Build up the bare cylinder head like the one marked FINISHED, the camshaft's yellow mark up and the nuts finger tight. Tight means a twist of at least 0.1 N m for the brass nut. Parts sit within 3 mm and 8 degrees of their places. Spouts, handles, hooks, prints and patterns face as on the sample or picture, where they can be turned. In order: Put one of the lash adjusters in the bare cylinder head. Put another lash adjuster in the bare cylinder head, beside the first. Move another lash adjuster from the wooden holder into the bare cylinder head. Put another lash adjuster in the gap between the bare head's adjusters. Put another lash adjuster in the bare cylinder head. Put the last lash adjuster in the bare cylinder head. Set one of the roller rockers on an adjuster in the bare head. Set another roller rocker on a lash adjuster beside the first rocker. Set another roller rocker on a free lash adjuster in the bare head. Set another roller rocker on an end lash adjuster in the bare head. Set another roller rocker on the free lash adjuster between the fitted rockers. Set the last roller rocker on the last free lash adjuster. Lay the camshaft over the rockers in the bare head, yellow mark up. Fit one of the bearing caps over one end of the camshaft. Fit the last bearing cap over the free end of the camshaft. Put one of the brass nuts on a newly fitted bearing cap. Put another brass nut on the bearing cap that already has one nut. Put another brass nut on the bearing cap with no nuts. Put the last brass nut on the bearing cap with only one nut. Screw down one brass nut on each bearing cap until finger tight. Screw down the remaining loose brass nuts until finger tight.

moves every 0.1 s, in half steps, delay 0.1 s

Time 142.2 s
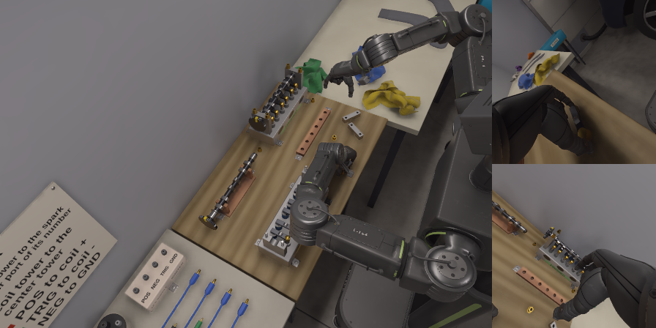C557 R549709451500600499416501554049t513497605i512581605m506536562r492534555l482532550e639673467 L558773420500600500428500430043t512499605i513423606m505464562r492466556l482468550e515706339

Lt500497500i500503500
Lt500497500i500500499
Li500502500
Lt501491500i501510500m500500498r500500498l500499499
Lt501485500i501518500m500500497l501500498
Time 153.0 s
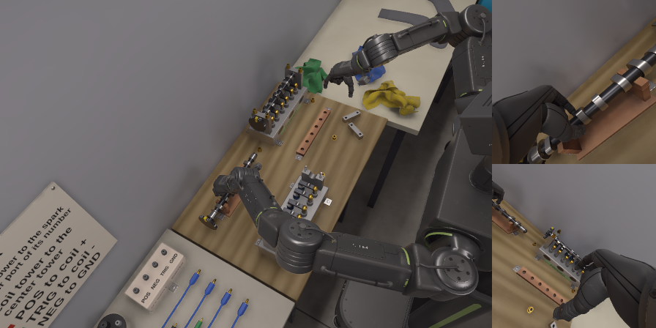C557 R549709451500600499416501554049t513497605i512581605m506536562r492534555l482532550e639673467 L455761394501600499585498448008t513476605i513448606m505463562r492466555l483467550e507690318

Lt506458474i509538474m500500497r500500497
L503490497i509538473m500500497l500500498
L501478498r500500498
L500466497m500500497r500500498l501500498
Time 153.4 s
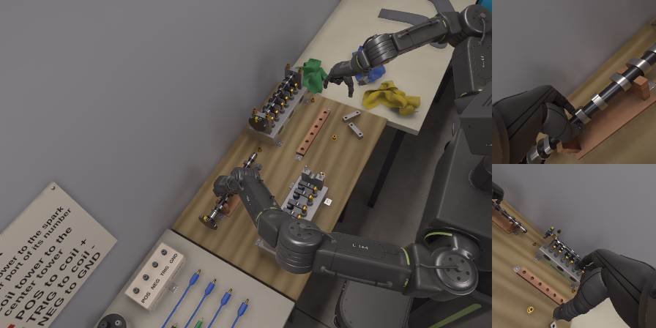C557 R549709451500600499416501554049t513497605i512581605m506536562r492534555l482532550e639673467 L455761393501600499585498448004t513472604i513448605m506463559r492466553l482467548e507690318

L501452498r500500498l501499498e504474495
L507436495503500503500e503462490
L519422489i509539472m500500498r500500498l500500498
L533400478502500504500
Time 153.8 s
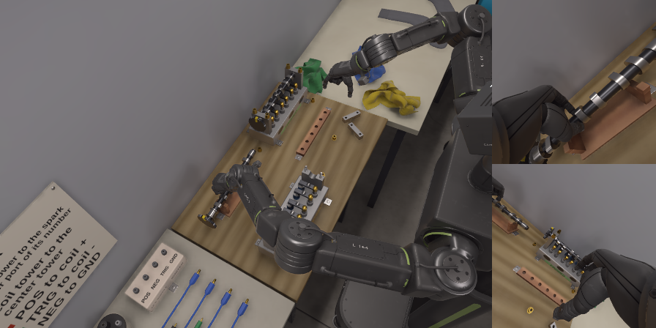C557 R548709451500600499416501554049t513497605i512581605m506536562r492534555l482532550e639673467 L455756393501600499585499448004t513471604i513447605m506463556r492466550l483466545e507687317

L548384469503500505500t506462476i510541471m500500498r500499498l500500498
L565382458503500505500e514424432
L582392450503500505500m500499498l500499499e519428425
L596412442503500505500e523436421
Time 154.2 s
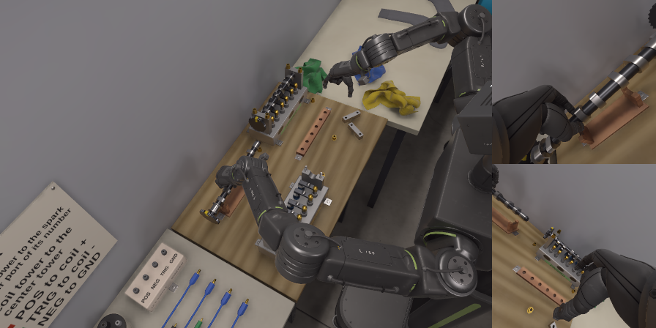C557 R548709451500600499416501554049t513497605i512581605m506536562r492534555l482532550e639673467 L462740389498600501585502448004t513471604i513447605m506463554r492466548l482466543e508675307

L607438435r500499499e524450416
L615462428502500504500e524464416
L620480425503500503500e523476421
L623488425505500504500e524486426
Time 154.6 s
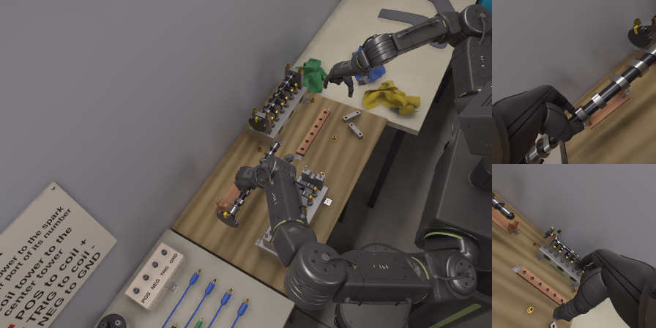C557 R548709451500600499416501554049t513497605i512581605m506536562r492534555l482532550e639673467 L479729379495600503585506448004t513471604i513447605m506462553r492465547l482466543e512666292

L623492425502500504500e524490432
L607508435502500504500e516502446
L582536450502500504500e503516471
L551556469e489528494
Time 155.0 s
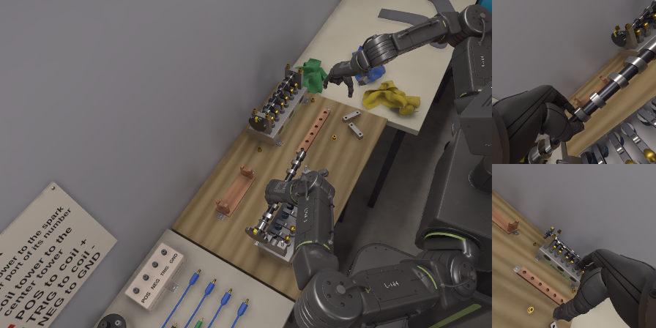C557 R548709451500600499416501554049t513497605i512581605m506536562r492534555l482532550e639673467 L498729367492600505585510448004t513471604i513447605m506462553r492465547l482466543e516664280

L527560486e484532510
L511544493e487524510
Le492512509
L504502498
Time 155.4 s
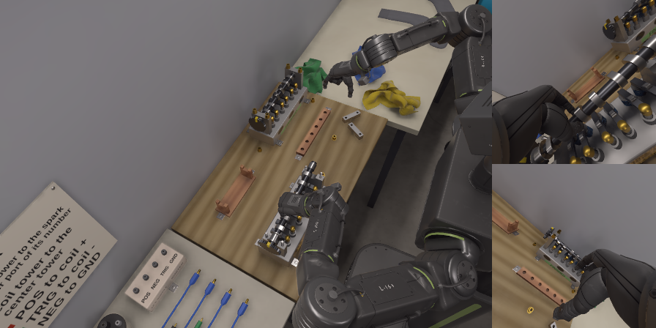C557 R548709451500600499416501554049t513497605i512581605m506536562r492534555l482532550e639673467 L504739363491599505585511448004t513471604i513447605m506462553r492465547l482466543e513669279

hold
hold
hold
L504496498500502500500
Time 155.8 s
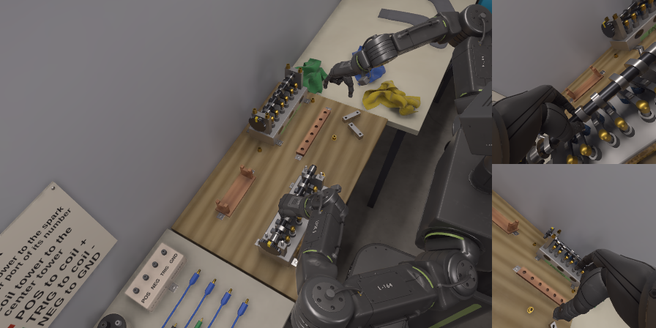C557 R548709451500600499416501554049t513497605i512581605m506536562r492534555l482532550e639673467 L504740363491599505585511448004t513471604i513447605m506462553r492465547l482466543e513670280

L504500498501504498500
L505502497501504498500e496522489
L504504498500504497500e493526492
L504504498e494522495
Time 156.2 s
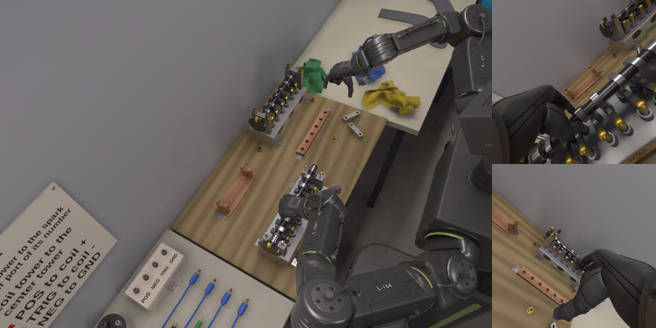C557 R548709451500600499416501554049t513497605i512581605m506536562r492534555l482532550e639673467 L505741363492599506584510447004t513471604i513447605m506462553r492465547l482466543e513671279

L503504497e497512500
L501504498e499506504
L504506498e497508503
L503506500e496510505
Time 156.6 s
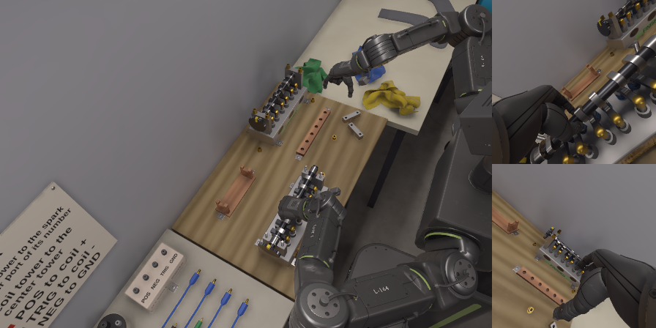C557 R548709451500600499416501554049t513497605i512581605m506536562r492534555l482532550e639673467 L505743363493600505584509446004t513471604i513447605m506462553r492465547l482466543e512674278

L504506498t505463477r499499499l500499500e498506506
Le499504504
L504498498
hold
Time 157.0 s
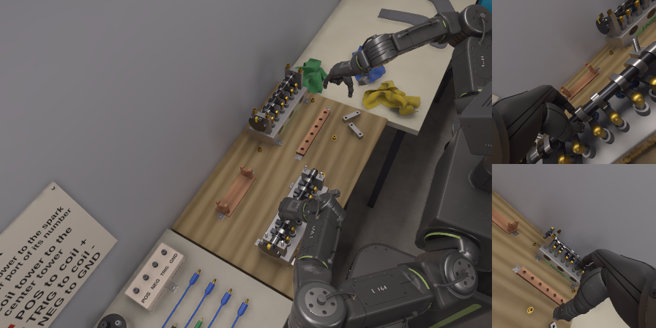C557 R548709451500600499416501554049t513497605i512581605m506536562r492534555l482532550e639673467 L505746363493600505584509446004t513471604i513447605m506462553r491464547l482465543e511676279

hold
R510512500497502503500t500497500i500503500 L501502498t503470485i507534481
R519528505496508505500t500492499i501508499 Lt501489497i502513496
R532550511491516508500 Lt500501500i500499500
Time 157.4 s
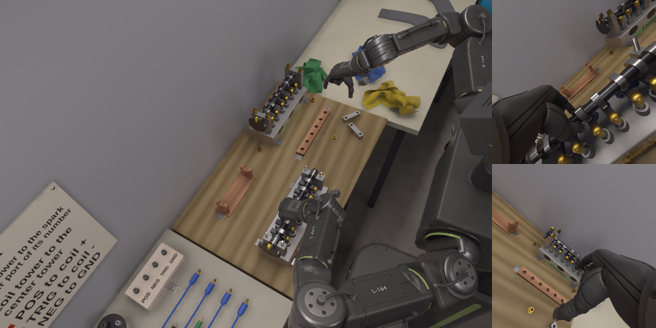C557 R549710451500600499416500554052t513496605i512583605m506536562r492534555l482532550e639673467 L505746363493600506584509446004t513471604i513447605m506462553r491464547l482465543e511676279

R544570515487522510500i500504499 Lt500501500i500498500
R555588518483526512500 Lt500501500i500498500
R562602519480530515500 Lt500502500i500498500
R566608520482532516500 L503486497t500507500i500495500m500500501r500501501l500501501e504488501
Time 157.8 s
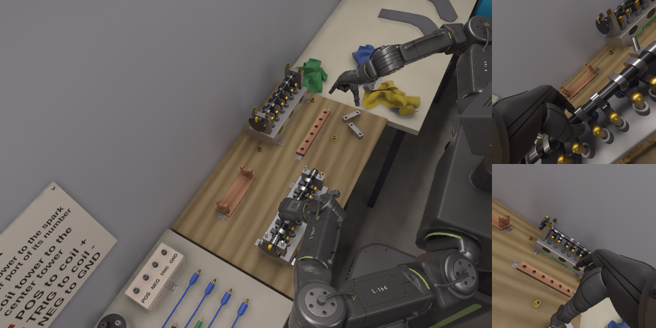C557 R556723454493599491424500565060t513490603i513589604m506536562r492534555l482532550e647684469 L505746363493600506584509446008t513474604i513444605m506462553r491464547l482465543e511676279

R568610521482532519500 L503468497t500510500i500492500m500501505l500500502e509478495
R569610520484534520500e595582459 L503450497t500508500i500495500r500502505l500501503e513470490
R567610519484534520500e592562451 L496442492i500498500m500500505r500501503l501502505e518470478
R563604520488532518500e582538450 L476438470498500499500m500500505r500501506
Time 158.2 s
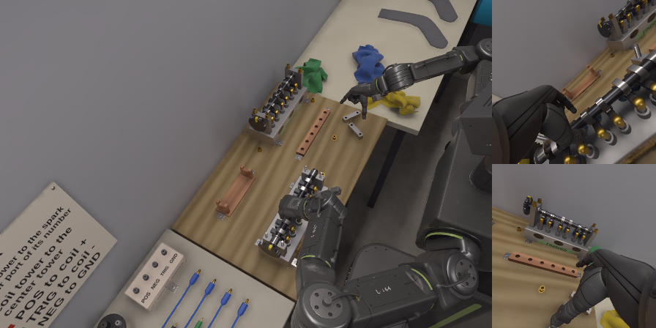C557 R567742458479596483438500578061t513489603i513589604m506536562r492534555l482532550e664701464 L505741363493600506584509446020t513482604i513438605m506463557r491466550l481465545e512674278

R556596517489528517500e564518456 L452438445l500500502
R539580509491524514500e537502473 L432438422498500496500m500501503r500500504l500500501e542526400
R522560502494518511500e515492491 L422440411498500496500l500500501e543540399
R508536499e500492500 L416452404498500496500l501501502e545546410
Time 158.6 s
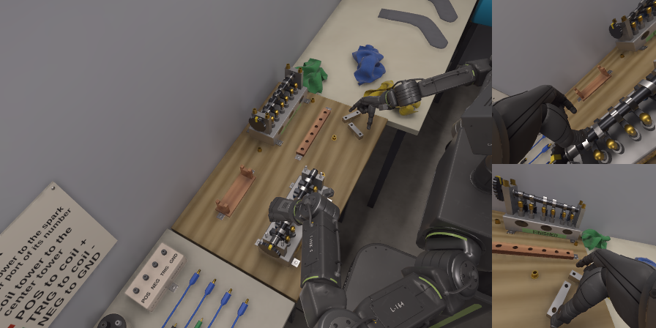C557 R575758461466592481452500587061t513489603i513589604m506536562r492534555l482532550e676706456 L497730354494600505584507446020t513483604i513438605m506463561r491466555l481467548e518672266

L413462401497500497500l501500501
L411478400495500496500l501500501
L413488398
L411496397497500497500
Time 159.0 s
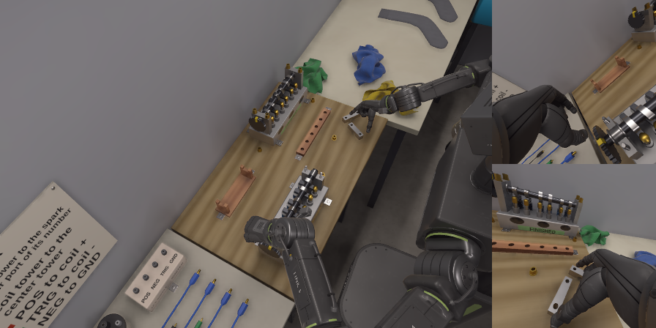C557 R575761461464591481454500589061t513489603i513589604m506536562r492534555l482532550e676705456 L481724337497600503584504446020t513483604i513438605m506464562r491466555l482467550e525680252

L411498397497500497500
L416500404497500497500
R501498498 L426498414496500499500
L443498433
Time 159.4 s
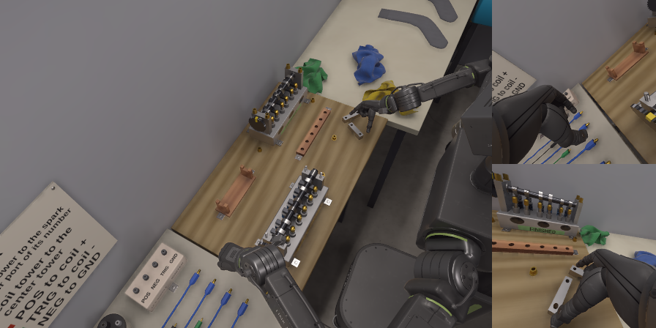C557 R575761460464591481454500589061t513489603i513589604m506536562r492534555l482532550e676705456 L466724320499600502584502446020t513483604i513438605m506464562r491466556l482467550e530686246

L459498452497500500500
L477498474
L490498487
hold
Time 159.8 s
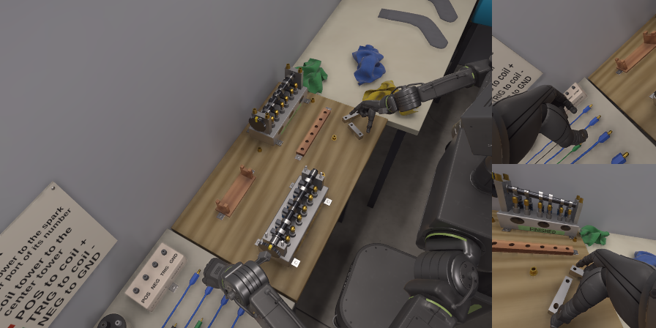C557 R575761460464591481454500589061t513489603i513589604m506536562r492534555l482532550e676705456 L459724312500600501584501445020t513483604i513438605m506464562r491466556l482467550e530688245

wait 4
L502498501
R502500501
hold
R502500501 L503498500
hold
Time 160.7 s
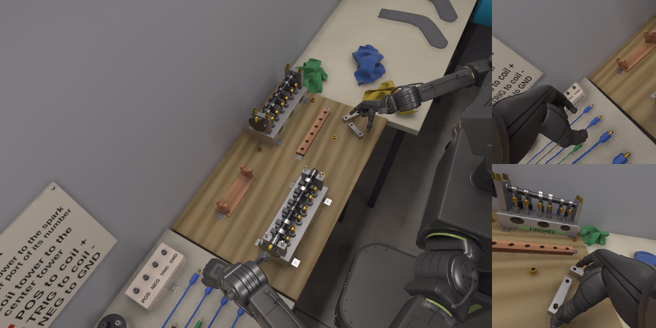C557 R575761461464591481454500589061t513489603i513589604m506536562r492534555l482532550e676705456 L459724312499600501584501445020t513483604i513438605m506464562r491466556l482467550e530687245

hold
R500510497
R495524496e482488516
R494534495499502502500e475482521
R494536495e470484522
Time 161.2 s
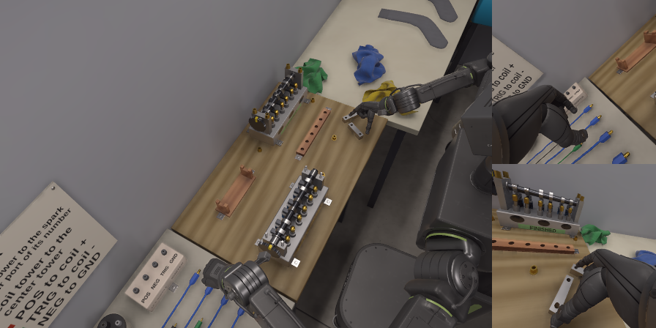C557 R575764460464591481454500589061t513489603i513589604m506536562r492534555l482532550e675704457 L459724312499600501584501445020t513483604i513438605m506464562r491466556l482467550e530688245

R495532496
R498530496502500501500
R500526497
R501522498
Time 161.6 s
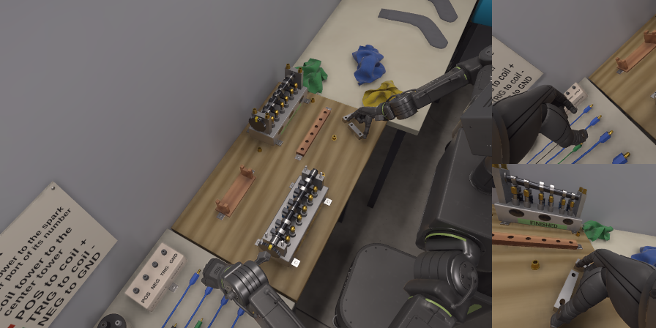C557 R574770460463591481455500589061t513489603i513589604m506536562r492534555l482532550e670702460 L459724312499600501584501445020t513483604i513438605m506464562r491466556l482467550e530688245

R501514498
hold
hold
R503500500
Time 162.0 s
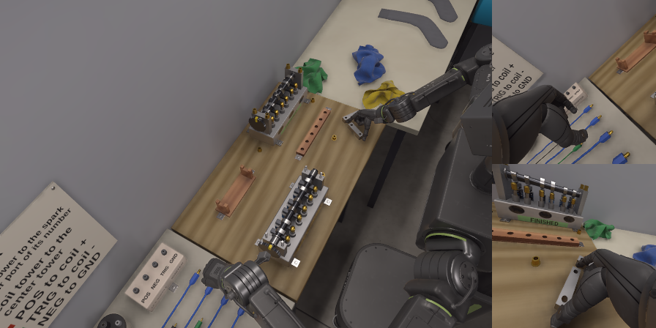C557 R574772460463591482455500589061t513489603i513589604m506536562r492534555l482532550e668702461 L459724312499600501584501445020t513483604i513438605m506464562r491466556l482467550e530688245

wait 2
Rt500509501i500495501
hold
Rt500508501i500496501
Rt500506500i500494500
Rt500506500i500493500
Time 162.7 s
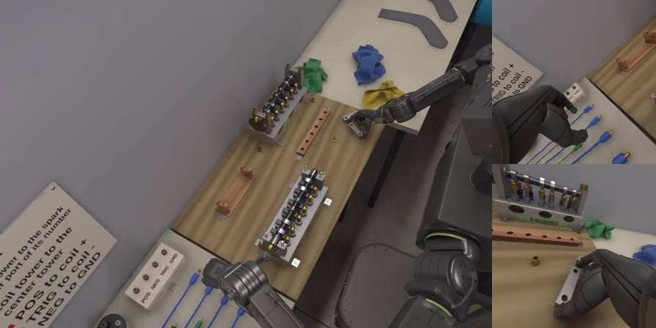C557 R574772460463591482455500589049t513498604i513584605m506536562r492534555l482532550e668702461 L459724312499600501584501445020t513483604i513438605m506464562r491466556l482467550e530688245

Ri500494500
Rt500508501i500493502
Rt501516501i501485502m500500498r500500498l501501498
Rt501524500i501477502m500500497
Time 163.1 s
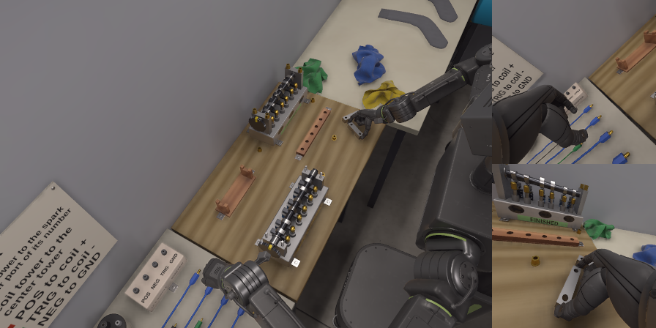C557 R574772460463591482455500589046t513500604i512581605m506536562r492534555l482532550e668702461 L459724312499600501584501445020t513483604i513438605m506464562r491466556l482467550e530688245

Ri501477501r500500497
R500492500i501477500m500500497l500500498
R500480500t501523499m500500497r500500498l500500498
R489464494500498500500r500500498
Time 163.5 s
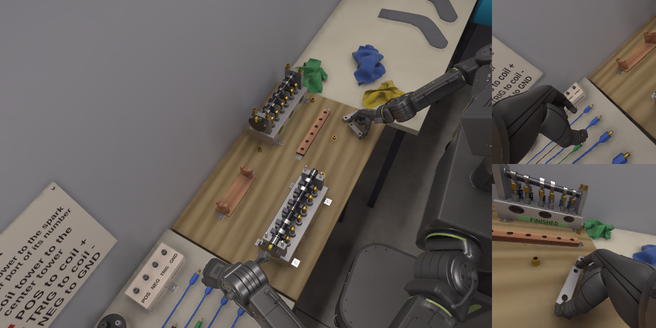C557 R574772460463591482455500589045t513501605i512580606m506536559r492534552l482533547e669702461 L459724312499600501584501445020t513483604i513438605m506464562r491466556l482467550e530688245

R471450482500494500500
R447438467500492500500m500500497r500500498l500500498
R428428455500490500500
R416420448500488500500
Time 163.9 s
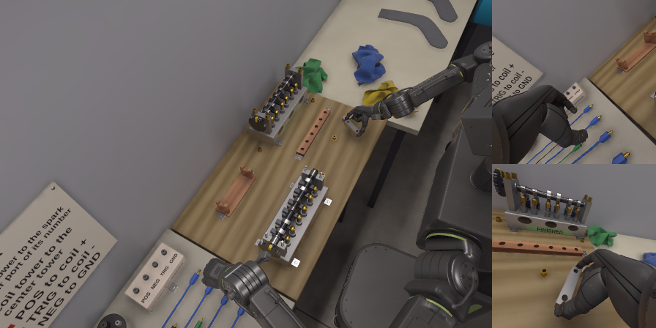C557 R568763456464591480452500588045t513501605i513580606m506536556r492534550l482533545e666702463 L459724312499600501584501445020t513483604i513438605m506464562r491466556l482467550e530688245

R410418445500486500500m500501498r500501498l500501498
R409416444500486500500
R409416444499488502500
R412416444499488502500
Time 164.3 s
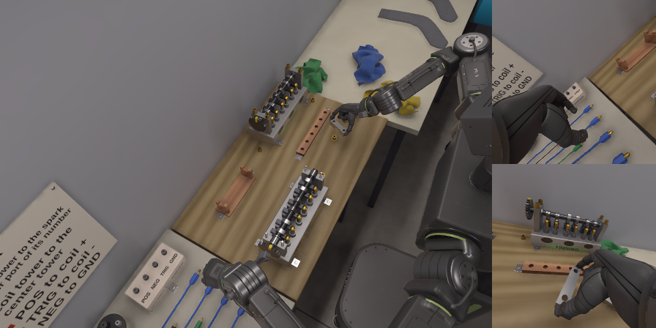C557 R552749447466591478445500584045t513501605i513580606m506537553r492535548l482534543e650698469 L459724312499600500584501445020t513483604i513438605m506464562r491466556l482467550e530688245

R412416444499488502500r499501499l500501500
R412416444502488501500
R410418443502488501500
R408426439502486501500e390448486
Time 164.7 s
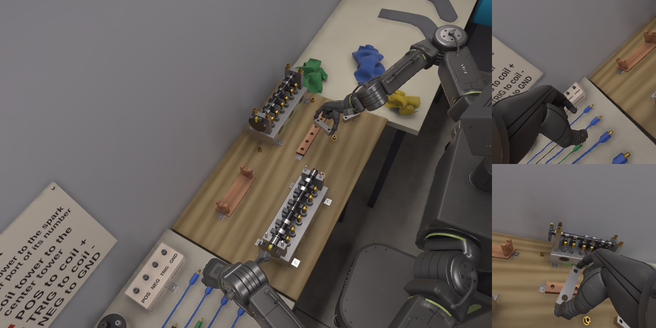C557 R536735438468591475440500580045t513501605i513580606m506537553r491535547l482535543e631691472 L459724312499600500584501446020t513483604i513438605m506464562r491466556l482467550e530688245

R405438433499486502500
R401452425499486502500
R402470418499488502500
R405484410500488503500e383478451
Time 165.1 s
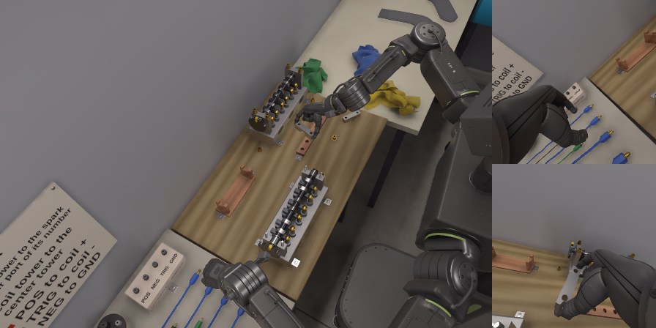C557 R519725426470591473433500575045t513501605i513580606m506537553r491535547l482535543e611683468 L459724312499600500584501446020t513483604i513438605m506464562r491466556l482467550e530688245

R412494403500488503500
R422498396500488503500
R433500389499488502500
R444500382499488502500e407496430
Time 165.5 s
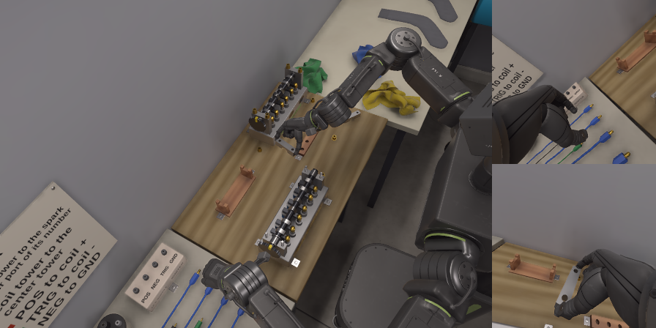C557 R504724409472591471428500570045t513501605i513580606m506537553r491535547l482535543e591680459 L459724312499600501584501446020t513483604i513438605m506464562r491466556l482467550e530688245

R456500377499486502500e416480422
R467502373499486502500e426466414
R476504370500488503500
R485504369500488503500 L504498501
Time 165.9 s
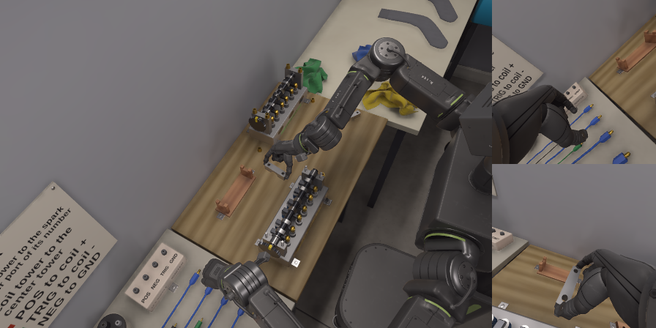C557 R496724387474591468423500564045t513501605i513580606m506537553r491535547l482535543e576677446 L459724312500600501584501446020t513483604i513438605m506464562r491466556l482467550e530688245

R491504369499488502500
R492506370500488500500e445502409
R493506368500488500500e449506404
R494508371499488502500e452518404
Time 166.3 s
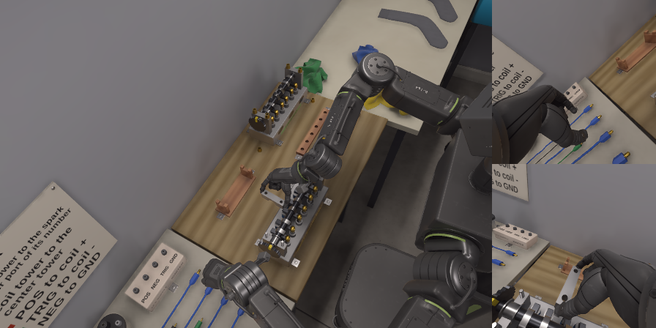C557 R493725364476591467419500558045t513501605i513580605m506537553r491535547l482535543e566676431 L459724312499600501584501446020t513483604i513438605m506464562r491466556l482467550e530688245

R496512381499488502500
R497520408499490502500
R499532448
R502532478e488532483
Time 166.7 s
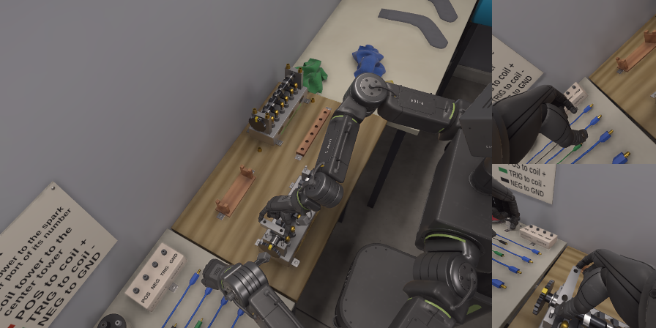C557 R492728345478591466415500553045t513501605i513580606m506537553r491535547l482535543e558679416 L459724312500600501584501446020t513483604i513438605m506464562r491466556l482467550e530688245

Re494526498
R504508501
hold
hold
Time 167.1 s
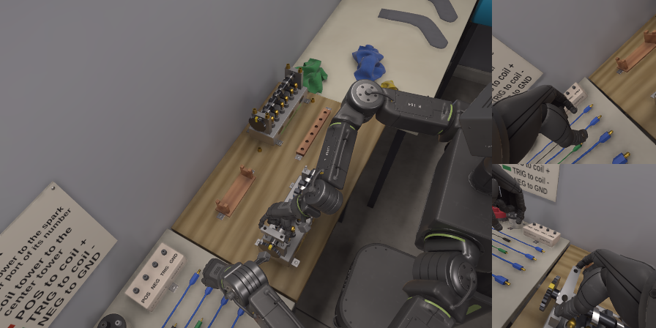C557 R492732344478591465415500552045t513501605i513580606m506537553r491535547l482535543e557683414 L459724312500600501584501445020t513483604i513438605m506464562r491466556l482467550e530688245

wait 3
R503498503
hold
R503498503
hold
hold
R504502501
R504506501
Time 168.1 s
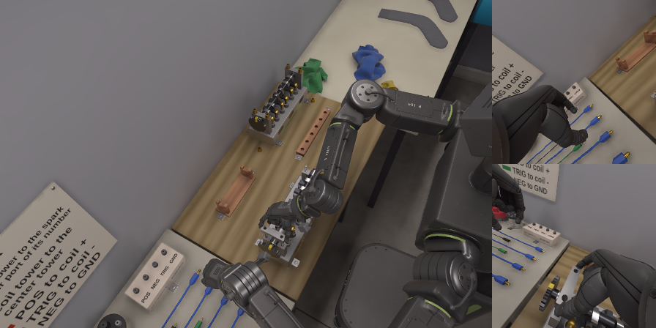C557 R492732344478591465415500552045t513501605i513580606m506537553r491535547l482535543e557683414 L459724312500600501584501445020t513483604i513438605m506464562r491466556l482467550e530688245

R506508499
R506510499
R506510499
R504510501
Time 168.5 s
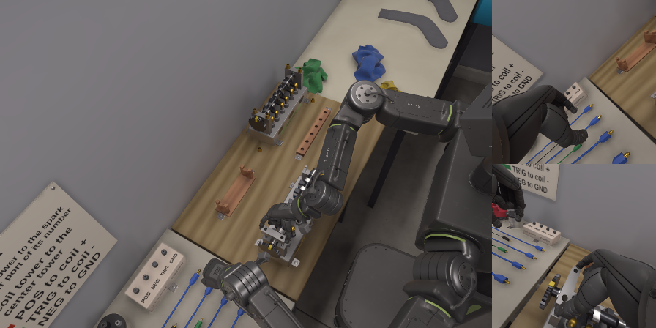C557 R492733343478591465415500552045t513501605i513580605m506537553r491535547l482535543e557684414 L459724312500600501584501445020t513483604i513438605m506464562r491466556l482467550e530688245

R504510501
R503510500e497520500
R503510500e496530502
R502514501e496532502
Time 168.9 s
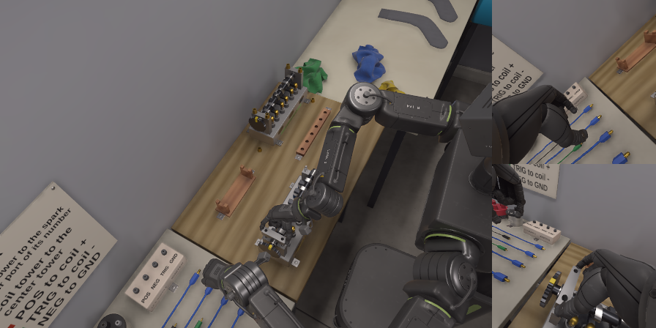C557 R493735343478591465415500552045t513501605i513580605m506537553r491535547l482535543e557686414 L459724312500600501584501445020t513483604i513438605m506464562r491466556l482467550e530688245

R503516503
R503518503
R504518501
R503518500
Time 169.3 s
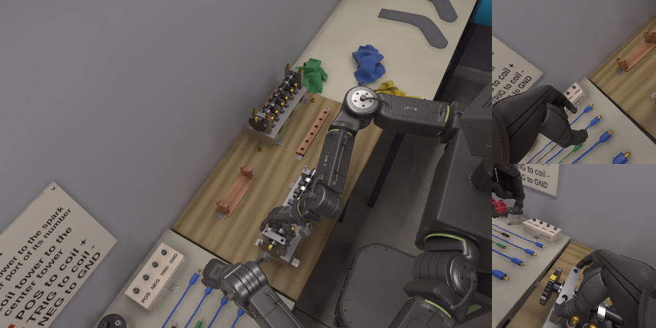C557 R492738344478591465415500552045t513501605i513579606m506537553r491535547l482535543e556690414 L459724312500600501584501445020t513483604i513438605m506464562r491466556l482467550e530688245

R503518500
R503516503
hold
hold
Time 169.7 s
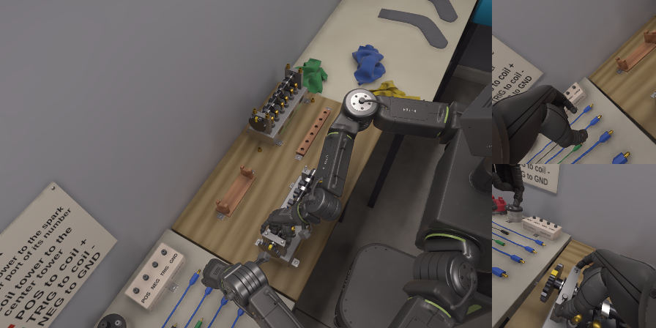C557 R492742343478591465415500552045t513501605i513580605m506537553r491535547l482535543e556692414 L459724312500600501584501445020t513483604i513438605m506464562r491466556l482467550e530688245

hold
R503500500t500518500i501484501
R503502500t500506501i500494501
Rt500499500i500501500
Rt500499500i500501500
R503500500t500498500i500501500
R503494500t500498500i500501500
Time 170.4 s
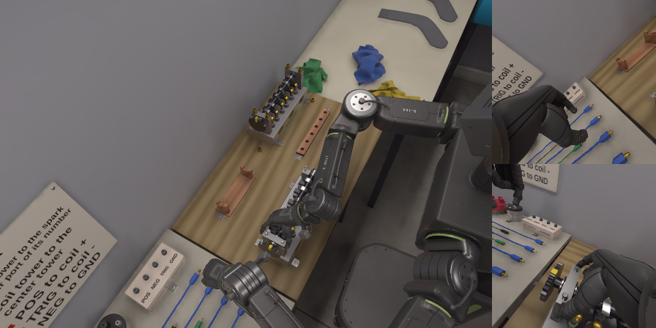C557 R492742343478591465415500552048t513499605i513582605m506537553r491535547l482535543e556692414 L459724312500600501584501445020t513483604i513438605m506464562r491466556l482467550e530688245

R504482501t500494499i500505499m500500501r500500501l500499501
R505468504t500492499i500507499m500499505r500498503l500500502
R512458517502496501500m500499506r500499505l500499503
R522454536503490500500m500499506r500499503l501498504e517464542
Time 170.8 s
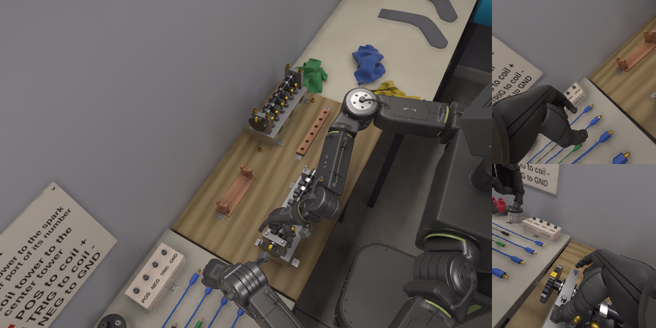C557 R493739344478591465415500552058t513492604i513588604m506537556r491534549l481535544e556691414 L459724312500600501584501445020t513483604i513438605m506464562r491466556l482467550e530688245

R540464566507484498500m500500505r500500502l501498504e531444566
R554476592508480496500r500500502e547446592
R564484608509478495500l500499502e560460608
R569490615509476495500r500500502l500500502e570476614
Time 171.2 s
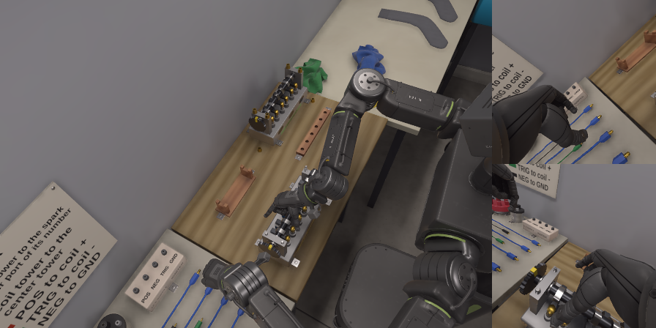C557 R499734355482593467410498544060t513490603i513588604m506536562r491534553l482533548e561684425 L459724312500600501584501445020t513483604i513438605m506464562r491466556l482467550e530688245

R570490616509476495500r500500502e580482611
R570492616509478495500e588492607
R570492616509478495500e596504604
R570492616509478495500r500500501e606508598
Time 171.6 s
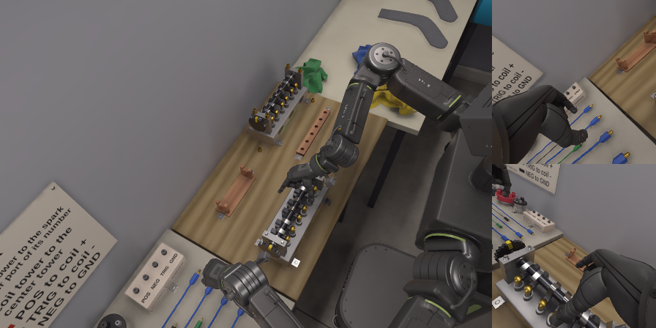C557 R511732375488595470405498531060t513490603i513588604m506536562r491534555l482533550e574680444 L459724312500600501584501445020t513483604i513438605m506464562r491466556l482467550e530688245

R571494619511476496500e615508590
R571496619510476498500e622506578
R570496616510476498500
R570498616510478498500
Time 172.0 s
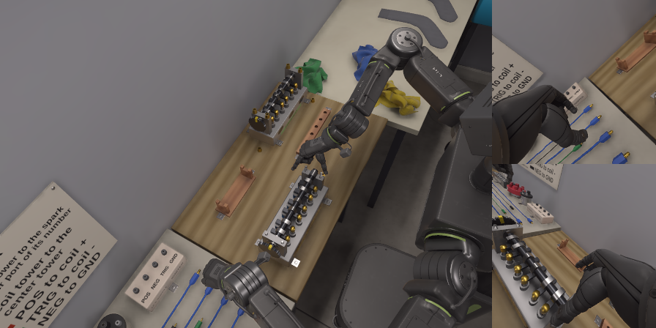C557 R523731395494596474402499518060t513490603i513588604m506536562r491534555l482533550e593681460 L459724312500600501584501445020t513483604i513438605m506464562r491466556l482467550e530688245

R570500616510478498500
R570500616510478498500
R570502616511476499500
R569504618511476499500
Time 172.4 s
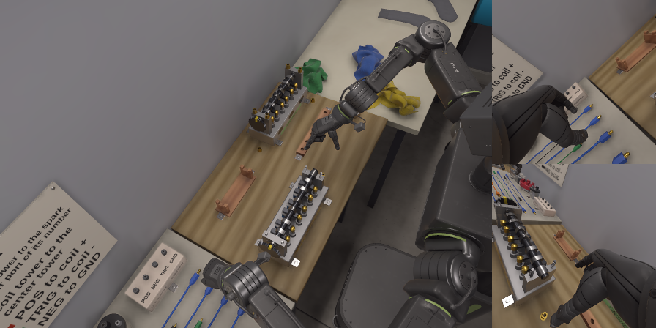C557 R534731415498598479400499505060t513490603i513588604m506536562r491534555l482533550e616684469 L459724312500600501584501445020t513483604i513438605m506464562r491466556l482467550e530688245

R570510616511476499500e619528506
R569518615510478500500e608530497
R569530612510478500500e602532492
R566542610510476500500
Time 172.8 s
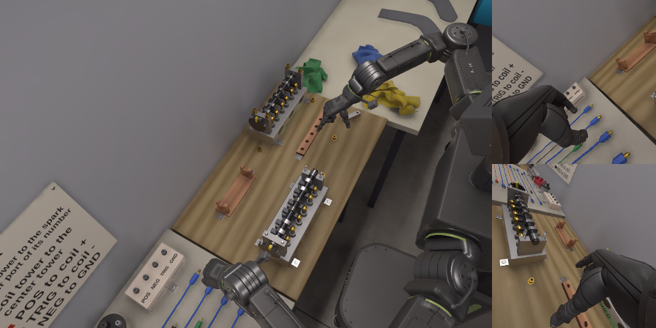C557 R546733435500599485400498491060t513490603i513588604m506536562r491534555l482533550e637690471 L459724312500600501584501445020t513483604i513438605m506464562r491466556l482467550e530688245

R564552606510476500500
R562560602512476502500
R560566598512478502500
R558570596512478502500
